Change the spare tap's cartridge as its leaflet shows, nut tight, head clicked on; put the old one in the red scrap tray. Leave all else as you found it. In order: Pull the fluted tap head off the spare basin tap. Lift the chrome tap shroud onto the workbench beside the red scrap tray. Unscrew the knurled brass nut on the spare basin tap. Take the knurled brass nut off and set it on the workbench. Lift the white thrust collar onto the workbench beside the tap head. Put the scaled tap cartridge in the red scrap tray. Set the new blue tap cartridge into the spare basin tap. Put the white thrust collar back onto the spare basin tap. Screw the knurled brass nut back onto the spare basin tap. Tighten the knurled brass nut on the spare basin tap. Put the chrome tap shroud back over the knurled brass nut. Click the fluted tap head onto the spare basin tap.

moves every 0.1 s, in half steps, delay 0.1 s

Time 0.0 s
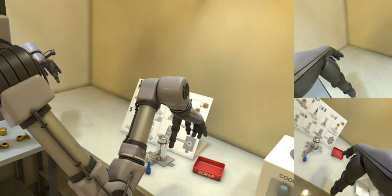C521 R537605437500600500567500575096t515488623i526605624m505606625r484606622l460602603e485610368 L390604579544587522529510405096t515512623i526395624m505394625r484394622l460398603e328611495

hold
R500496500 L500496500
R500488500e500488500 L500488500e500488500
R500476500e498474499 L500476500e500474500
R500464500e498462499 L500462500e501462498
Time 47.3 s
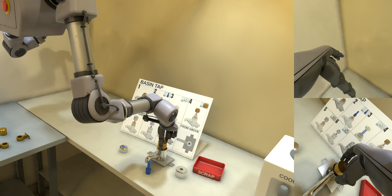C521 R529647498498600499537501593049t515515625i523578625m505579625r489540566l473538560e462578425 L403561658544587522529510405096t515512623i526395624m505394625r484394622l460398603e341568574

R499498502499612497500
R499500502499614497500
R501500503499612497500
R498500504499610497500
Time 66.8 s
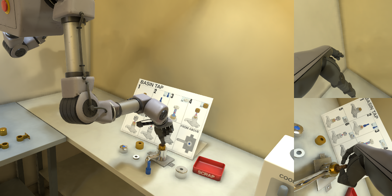C521 R530645499531595498506500600004t516531608i522558610m505543574r489540566l473538560e456579425 L403561658544587523529510405096t515512623i526395624m505394625r484394622l460398603e341568574

Rt500504500i500495500
Rt500501499i500499499
Rt501504497i500496496m500500498r500500498l500500498
Rt501508495i499493494m500500497r500500497
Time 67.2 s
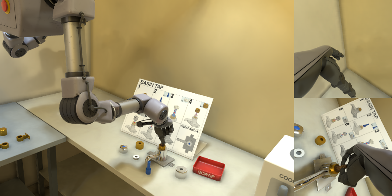C521 R530645499531595498506500600001t516533608i522555609m505543574r489540566l473538560e456579425 L403561658544587523529510405096t515512623i526395624m505394625r484394622l460398603e341568574

Rt501509496i499492495m500500497l500500497
Rt501510496i499491495m500500497r500500497
Rt501509497m500500497r500500497l500500498
Rm500500497l500500498
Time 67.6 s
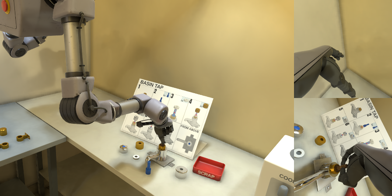C521 R530645499531595498506499600000t515534608i522555609m505544570r489541562l473538557e456579425 L403561658544587523529510405096t515512623i526395624m505394625r484394622l460398603e341568574

R500494500i499490495m500500497r500500497l500500498
R500482500
R501468498m500500497r500501497l500501498
R503458499
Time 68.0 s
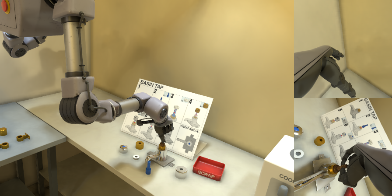C521 R530642499531595499507499600000t515534608i522555610m505544566r488541558l473538554e456578423 L403561658544587523529510405096t515512623i526395624m505394625r484394622l460398603e341568574

R513460495498502499500
R531472490500506500500t502509496i499490494m500501498r500501498l500501498
R557490483500510500500
R580510476500512500500
